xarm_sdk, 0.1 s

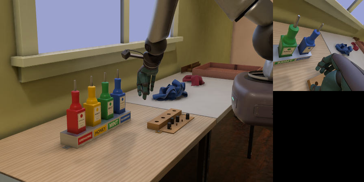R 483 -278 156, 1 1 -100, 46 -89 0, 38, tips 15 20 124, 21 73 125, 4 74 125, -12 74 121, -28 76 109. Base. Camera 190 869 458, 26 -94 -24, -96 -27 1
arm.set_servo_cartesian([482.6, -277.6, 156.5, -179.8, -0.5, 27.3])
arm.set_gripper_position(339)
arm.move_thumb(14.9, 20.3, 124.2)
arm.move_index(21.1, 73.2, 125.5)
arm.move_middle(3.7, 73.8, 124.7)
arm.move_ring(-12.4, 73.7, 121.5)
arm.move_little(-27.6, 75.9, 109.3)
base.move(0.0, 0.0, 0.0)

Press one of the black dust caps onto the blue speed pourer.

arm.set_servo_cartesian([434.0, -303.8, 113.0, -180.2, -0.1, 9.7])
arm.set_gripper_position(341)
arm.move_thumb(14.8, 19.6, 124.3)
arm.move_index(21.1, 74.0, 125.4)
arm.move_middle(3.1, 74.6, 124.7)
arm.move_little(-27.9, 76.0, 109.1)
base.move(0.1, 0.0, 0.0)
